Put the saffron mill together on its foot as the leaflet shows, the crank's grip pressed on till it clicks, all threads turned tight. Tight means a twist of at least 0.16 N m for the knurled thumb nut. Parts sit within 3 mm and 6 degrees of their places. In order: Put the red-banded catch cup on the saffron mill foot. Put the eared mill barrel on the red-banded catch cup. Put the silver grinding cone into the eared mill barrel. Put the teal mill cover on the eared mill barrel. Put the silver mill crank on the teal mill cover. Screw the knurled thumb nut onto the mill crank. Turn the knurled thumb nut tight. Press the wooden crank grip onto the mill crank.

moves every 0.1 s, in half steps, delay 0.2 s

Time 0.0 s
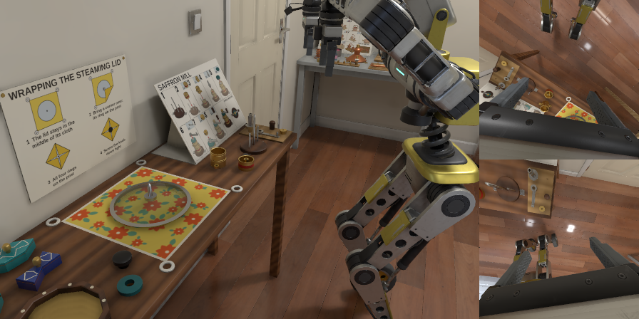C528 R569576617500600501506499600110e634529646 L567569526500600500494500400110e579526456

hold
B501500503
B502500509
B504500518
B506500528
R497500499 B507500537
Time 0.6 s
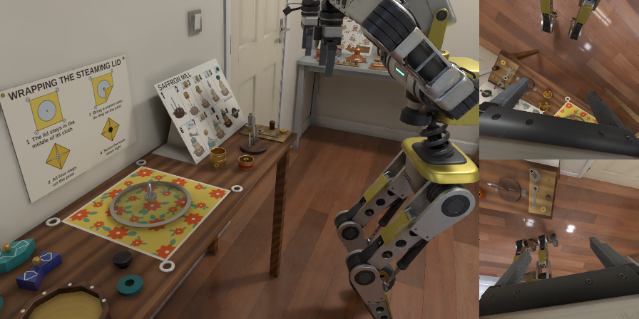C528 R566576616500600500504500600110e632529646 L566569524500600500496500400110e579526455

L499500498 B509501545
R499500498 B511501553
B512501560
B513500566
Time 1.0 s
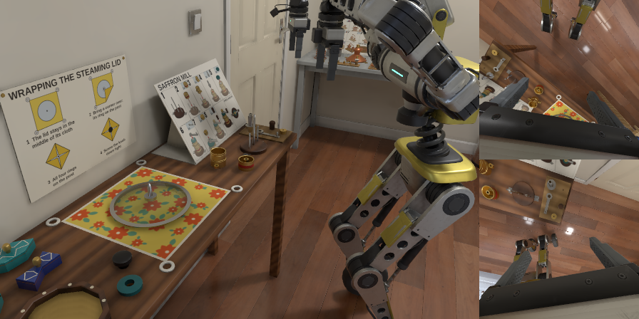C528 R553576605500600500492500600110e617529643 L564569514500600500508500400110e584526447

B514501571
B516501575
R499500498 B516501578
R499500498 B516501580
